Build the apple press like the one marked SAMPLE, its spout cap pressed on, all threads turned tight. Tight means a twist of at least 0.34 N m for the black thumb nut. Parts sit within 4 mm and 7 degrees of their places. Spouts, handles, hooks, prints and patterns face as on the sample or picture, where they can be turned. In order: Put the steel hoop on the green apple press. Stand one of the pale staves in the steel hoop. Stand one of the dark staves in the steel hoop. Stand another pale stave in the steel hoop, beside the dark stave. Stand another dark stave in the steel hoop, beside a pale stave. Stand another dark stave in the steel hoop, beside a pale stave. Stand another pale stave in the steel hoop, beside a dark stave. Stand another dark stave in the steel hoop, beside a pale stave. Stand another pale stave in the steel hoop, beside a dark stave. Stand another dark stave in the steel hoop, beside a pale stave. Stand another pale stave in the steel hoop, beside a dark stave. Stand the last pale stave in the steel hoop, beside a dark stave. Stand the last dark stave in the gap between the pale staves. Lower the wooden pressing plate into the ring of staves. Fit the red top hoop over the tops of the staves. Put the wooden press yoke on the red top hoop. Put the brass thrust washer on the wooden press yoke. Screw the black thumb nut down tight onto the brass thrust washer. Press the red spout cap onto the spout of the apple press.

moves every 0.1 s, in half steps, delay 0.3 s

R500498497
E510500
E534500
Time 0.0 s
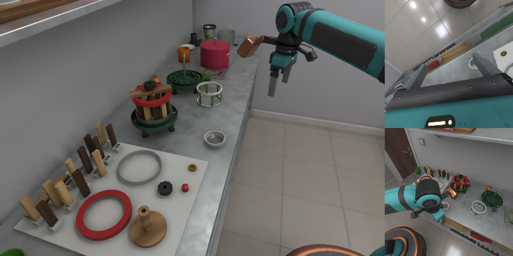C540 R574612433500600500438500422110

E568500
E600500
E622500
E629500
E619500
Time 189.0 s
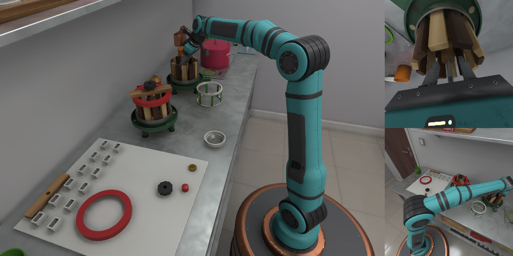C540 R487636551457587524451500413047

R515482376486516492492
R506500370488516493500
R500506369489514495500
R498510368489514495500
R498512368489514496500
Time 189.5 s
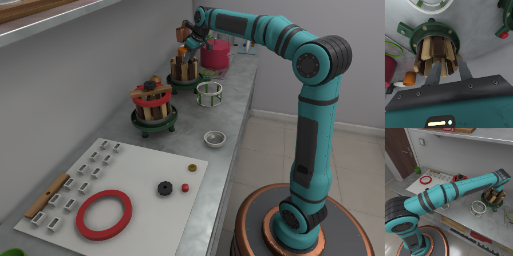C540 R492627529464591520442495418039

R496514370489516496500
R495514370492516496500
R493516369492514497500
R492516370492514497500
R489516370490514496500
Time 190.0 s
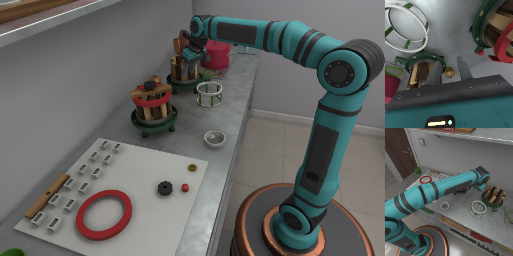C540 R491630500470594517433492427039

R486516370490516496500
R482516372491516498500
R478516373491516498500
R472516374491516498500
R465516375492516497500
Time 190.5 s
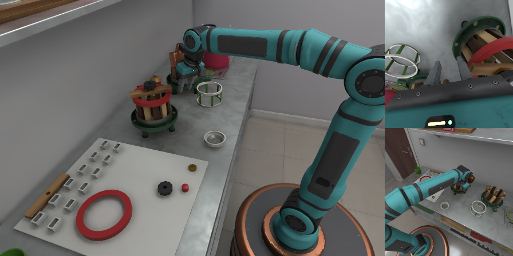C540 R488634470475596515424490436039

R462518376492516497500
R461516376492516497500
R458516377492516497500
R457516378490516497500
R455518377492516498500
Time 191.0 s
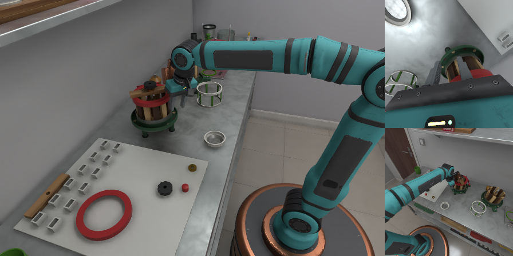C540 R481639442479597513416489447039

R454518378493516496500
R453516378493516496500
R453516379493516497500
R454518380493516497500
R454518378491516496500
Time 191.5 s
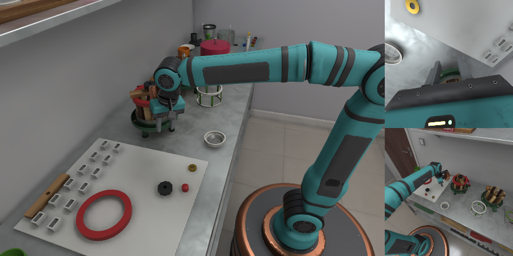C540 R471643414483598511409489459039

R455518379491516495500
R454518379492516493500
R453518379492516491500
R453520377492516492500
R454526379490516489500
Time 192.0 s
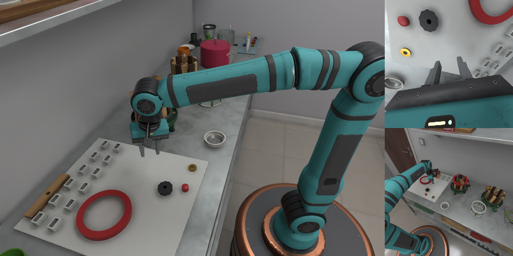C540 R460647387488599507404491472039

R456532382490516490500
R462544399490514490500
R471550418493510491500
R481548451495506495500
R491538475
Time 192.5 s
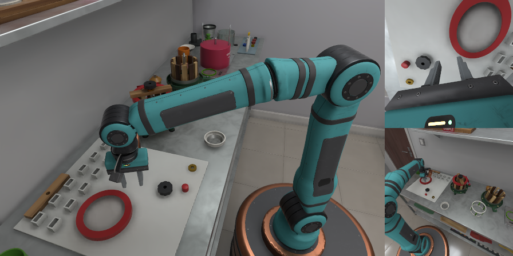C540 R450654359497600503401497485039

R499522494
R500508498
R500500500
hold
hold
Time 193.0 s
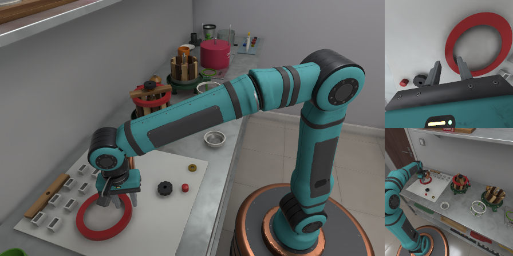C540 R447663351500600500401500489039

hold
hold
hold
R502498502
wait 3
R502508502
R500518502
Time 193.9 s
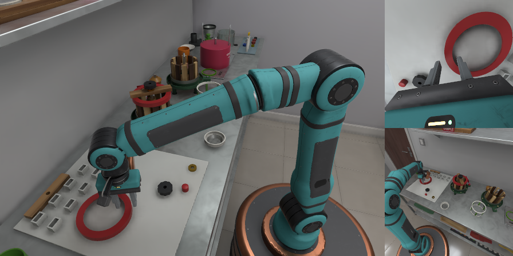C540 R447663351500600500401500489039

R500534502
R502540502
R502536502
R502524500
R502512500
hold
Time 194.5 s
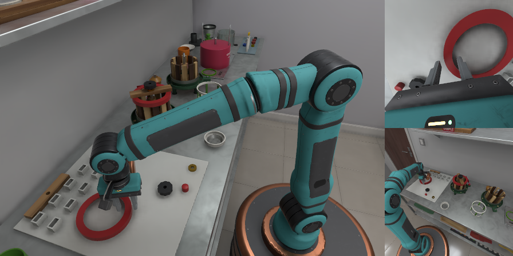C540 R446668351500600500401500489039

hold
R502498500500500500461
hold
hold
hold
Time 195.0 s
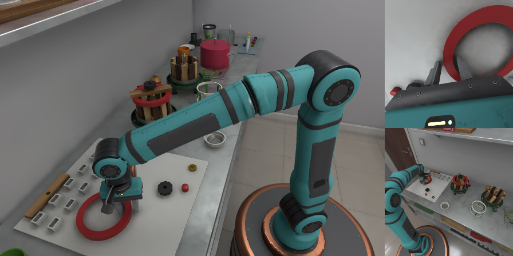C540 R446672351500600500401500489039

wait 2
R502478502
R503458508
R510430533
R521412561
R528408586500502502500
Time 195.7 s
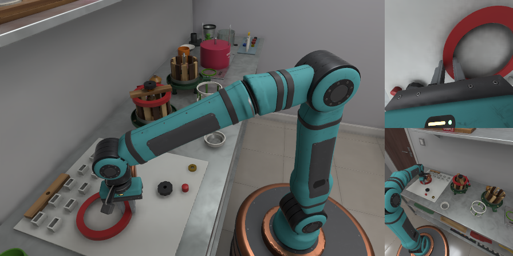C540 R446671351500600500401500489019

R533416596
R535424604
R537428609
R537430610
R537432610502502500500
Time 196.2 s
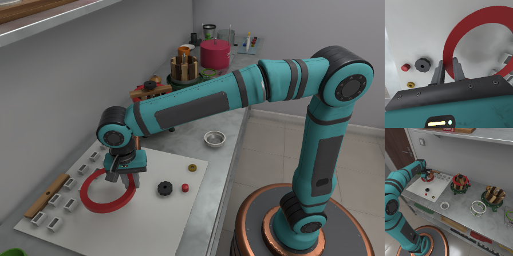C540 R451654365500600500401500489019

R537432610
R537432612
R537434612
R537434612
R537434612
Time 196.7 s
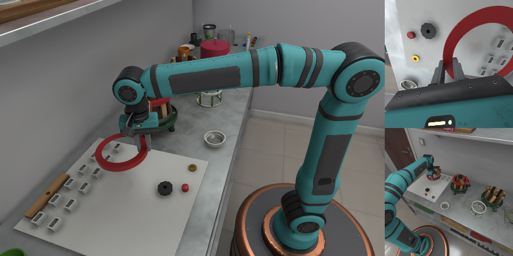C540 R459639390500600500400500490019

R537438614
R539440614500502500500
R539444616
R537450618
R537458622502502500500
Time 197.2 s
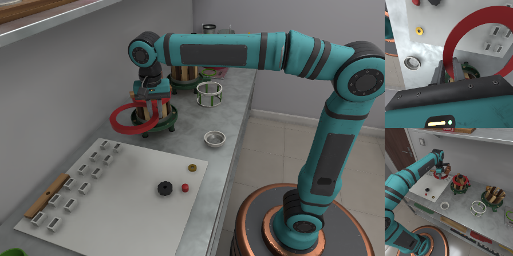C540 R467625416500600500400500490019

R537468626
R537476626
R538484627502502500500
R536490629
R536496629502502500500
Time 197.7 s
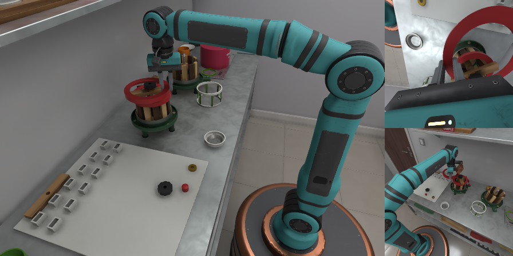C540 R475614443500600499400500492019

R537498629
R537500629502502500500
R537500629
R536502629502502500500
R536504628500502502500
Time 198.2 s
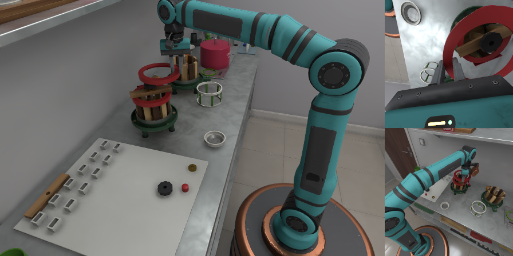C540 R483613472500600499400500493019

R536506630
R537506630502502500500
R535506628502502500500
R536508626502502500500
R536512628
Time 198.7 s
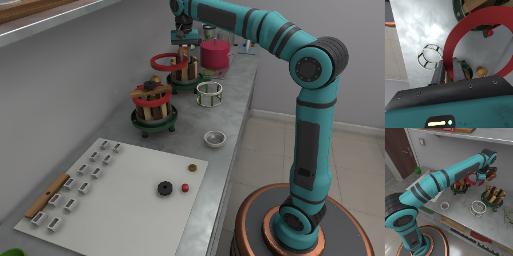C540 R491614502500600499400500495019

R537516626502502500500
R535524622
R534534613500502500500
R527544593500502502500
R522550569
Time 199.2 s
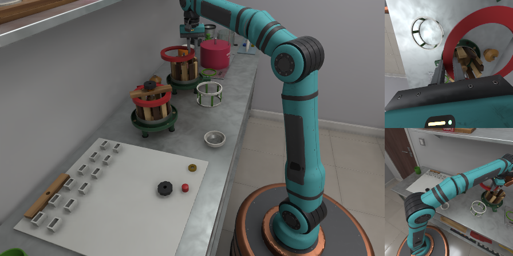C540 R499616531500600500400500496019

R513544538
R508536518502500500500
R504520506
hold
hold
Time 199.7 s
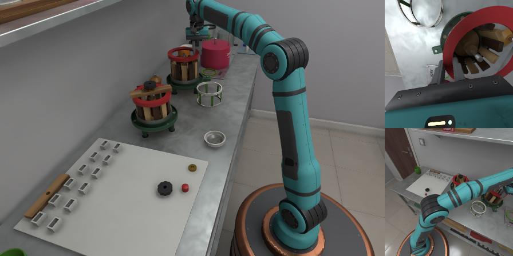C540 R505627551500600499400500498019

hold
hold
hold
R502496496
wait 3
R502502498
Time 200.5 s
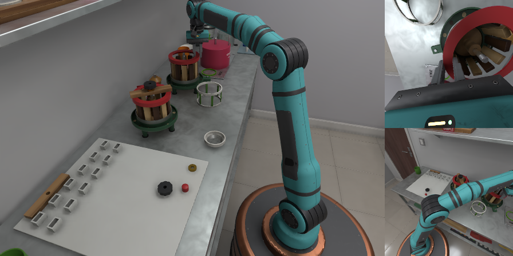C540 R505630552500600500400500498019

R500508498
R500512498
R500512498
R502512498
R502512498
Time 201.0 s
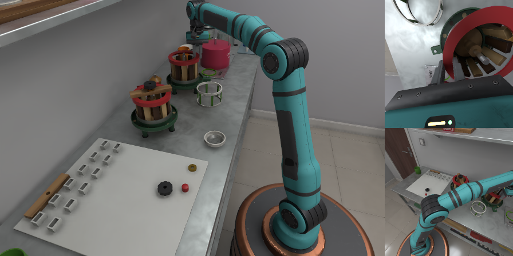C540 R505631552500600500400500498019

R502510498
R502508498
hold
hold
hold
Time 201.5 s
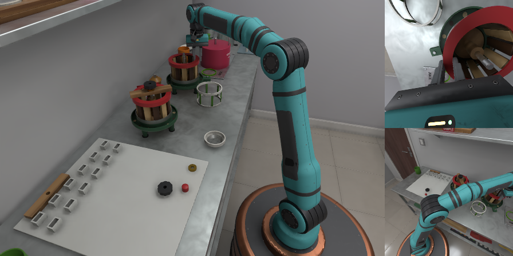C540 R504635551500600500400500498019

hold
R502498500500500500520
hold
hold
hold
hold
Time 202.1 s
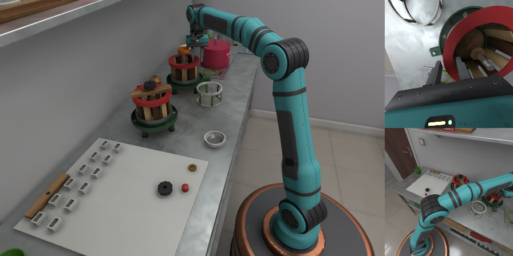C540 R504635551500600500400500498039

hold
R502478498
R500460494
R490442480500502502500
R477440459
R453448435500504502500
R435464415
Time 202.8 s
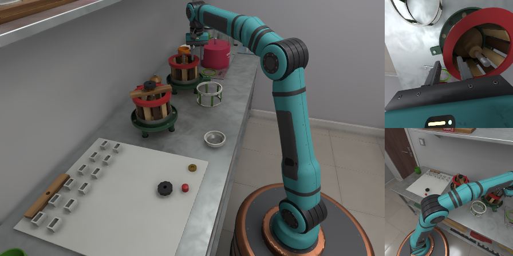C540 R504631551500600500400500498039

R421480405500504502500
R416488404500504502508
R416488404500506502500
R415490405
R414492403500506502500
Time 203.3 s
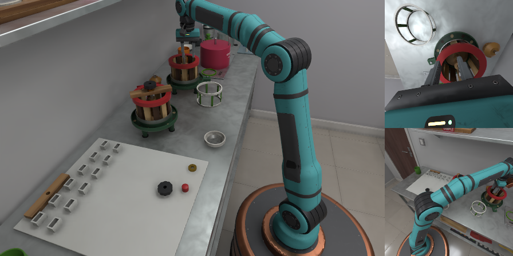C540 R491623535499600500400499500041

R416492404
R415492403500506502500
R416492403
R415492402500506502500
R416492403
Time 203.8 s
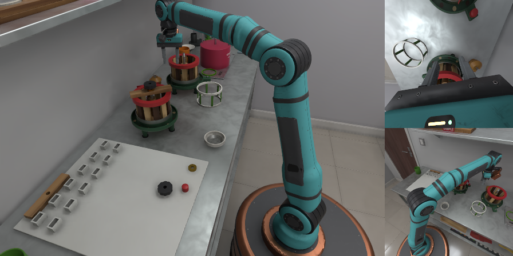C540 R471622513499600501400499504047

R417492401498504502500
R417494402498504502500
R418496400498506502500
R421498398500506502500
R424500397
